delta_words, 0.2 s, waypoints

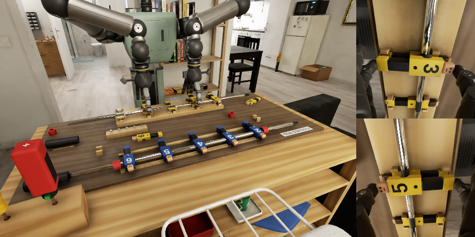R -156 348 803, 0 100 0, -34 1 94, 112, tips 0 -67 145, 23 85 142, 0 63 147, -23 79 145. L 70 350 883, 0 100 0, 33 0 -94, 112, tips 0 66 146, 23 -78 145, 0 -63 147, -23 -84 143. Base. Camera 424, -1 47 88, 100 2 0

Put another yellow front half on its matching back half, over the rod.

R right 1 down 2 tipaway 0 close 14t500511502i500500500m500484502r500500500 L left 1 down 2 away 1 tipaway 0 close 15t500490502i500501500m500515502r500496497 B500500500
